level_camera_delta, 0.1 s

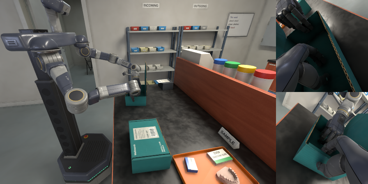R -41 460 816, 1 97 24, 3 -24 97, 4, tips 15 38 123, 25 57 126, 6 58 125, -10 43 56, -22 42 51. L -36 500 974, 0 100 -1, -8 1 100, 27, tips 15 -28 123, 23 -70 125, 6 -70 125, -10 -41 64, -21 -39 58. Base. Camera 1337, -1 44 90, 100 2 0

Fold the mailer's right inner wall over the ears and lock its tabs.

R500508499499500501496t501513495i498490496m500493497r500500500l500500500 L498514503502501500505t500505501i500499500m500500500r500500501l500500500 B500500500
